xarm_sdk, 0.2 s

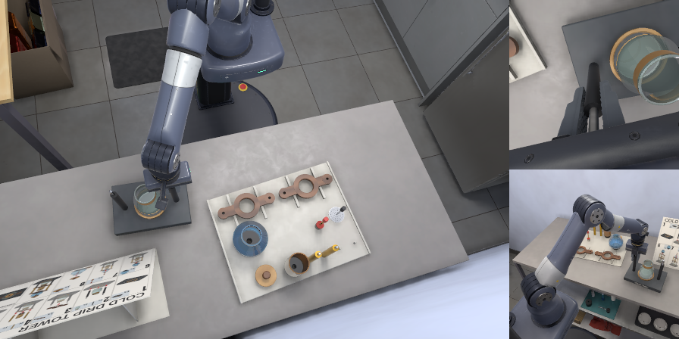R 525 -283 126, 0 0 -100, -2 -100 0, 17. Base. Camera 878 -243 1103, -33 19 -92, 28 95 9
arm.set_servo_cartesian([524.9, -283.4, 126.5, 179.9, -0.2, -1.2])
arm.set_gripper_position(132)
base.move(0.0, 0.0, 0.0)

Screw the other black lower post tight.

arm.set_servo_cartesian([525.6, -283.5, 126.8, 179.9, -0.1, -1.7])
arm.set_gripper_position(287)
